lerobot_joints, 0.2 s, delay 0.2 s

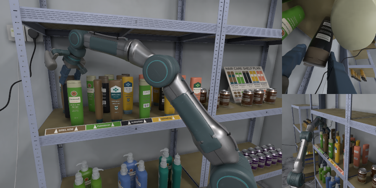R joints -48 31 46 -4 62 8, 557 556 1221, 48 43 -77, -65 76 2, 64. Torso joints 43. Base. Camera -295 408 1333, 93 -28 -22, -29 -96 1
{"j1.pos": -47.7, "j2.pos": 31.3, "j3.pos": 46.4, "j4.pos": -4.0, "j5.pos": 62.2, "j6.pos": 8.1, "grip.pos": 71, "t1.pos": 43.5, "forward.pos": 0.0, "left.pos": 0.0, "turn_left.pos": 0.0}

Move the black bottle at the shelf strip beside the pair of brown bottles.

{"j1.pos": -48.4, "j2.pos": 29.1, "j3.pos": 50.2, "j4.pos": -17.5, "j5.pos": 64.0, "j6.pos": 28.6, "grip.pos": 61, "t1.pos": 43.5, "forward.pos": 0.0, "left.pos": -0.2, "turn_left.pos": 0.0}
